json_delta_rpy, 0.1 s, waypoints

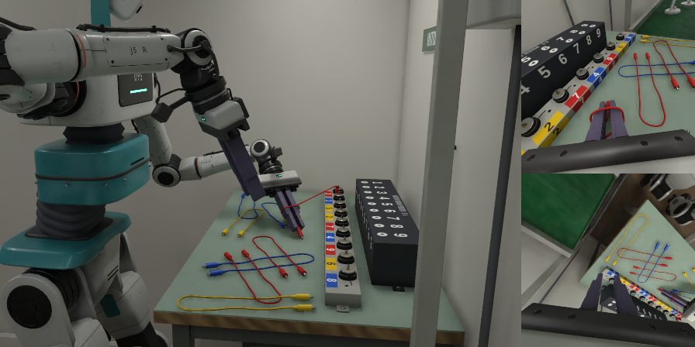R 439 -235 1031, 37 20 -91, -48 87 0, 26. L 498 220 812, 44 -59 -68, -80 -60 -1, 11. Base. Camera 551 -1053 1251, -12 97 -22, 99 12 1

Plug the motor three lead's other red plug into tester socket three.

{"right": {"position": {"x": -1.4, "y": -2.4, "z": -0.3}, "rotation": {"roll": 0.1, "pitch": -0.1, "yaw": 0.0}}, "left": {"position": {"x": -11.7, "y": -11.7, "z": -10.9}, "rotation": {"roll": 0.4, "pitch": 0.6, "yaw": 1.0}, "grip": 0.00}, "base": {"forward": 0.2, "left": 0.5, "turn_left": 0.1}}
